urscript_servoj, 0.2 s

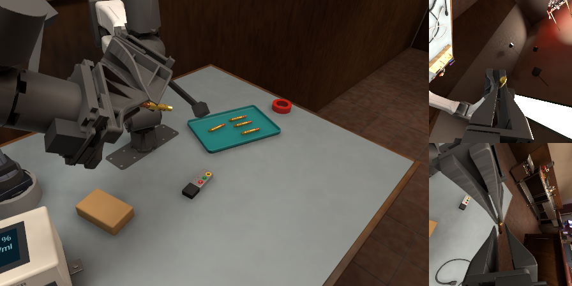R joints 50 2 90 32 73 98, 288 115 308, 29 81 -52, 47 35 81, 19. L joints 24 -63 154 -10 62 -54, 288 144 292, 60 -79 14, 34 41 85, 9. Camera 584 -111 527, -46 64 -62, 79 62 5
servoj([0.8717, 0.0269, 1.5650, 0.5526, 1.2667, 1.7119]) # right
rq_move(192) # right
servoj([0.4193, -1.1063, 2.6947, -0.1767, 1.0772, -0.9475]) # left
rq_move(225) # left

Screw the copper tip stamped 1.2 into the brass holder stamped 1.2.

servoj([0.8717, 0.0269, 1.5650, 0.4900, 1.2626, 1.3719]) # right
rq_move(181) # right
rq_move(241) # left
